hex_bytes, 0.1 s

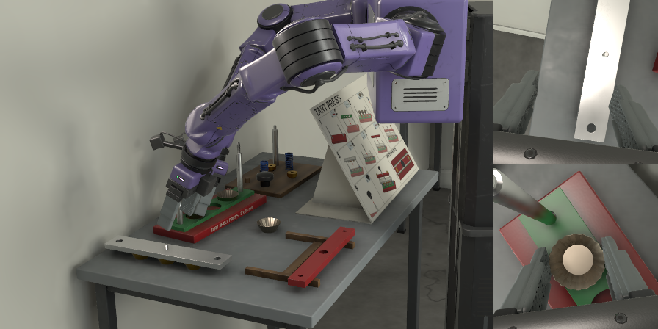R -148 669 1791, -38 90 -23, -52 0 85, 53. L -162 591 1536, -38 91 19, 45 0 89, 74. Base. Camera 723, -1 30 95, 100 4 0

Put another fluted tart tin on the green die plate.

7FF80280880080080045F800800800800800800362800800800
